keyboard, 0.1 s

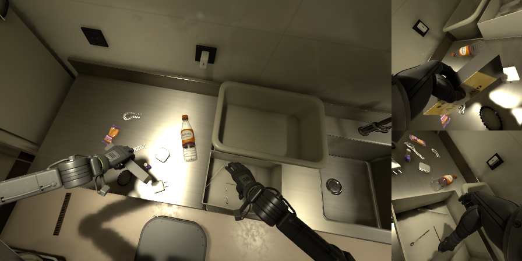R 170 692 86, 0 100 -1, -35 1 94, 81, tips 13 -18 100, 18 96 101, 4 96 102, -11 96 99, -24 94 81. L -223 693 152, 0 100 0, -64 0 -77, 26, tips 13 -23 105, 18 -62 105, 3 -62 104, -10 -62 101, -23 -71 92. Base. Camera 1666, 4 92 38, 100 -5 0

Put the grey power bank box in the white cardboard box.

L> x15 B -1 -2 0.0
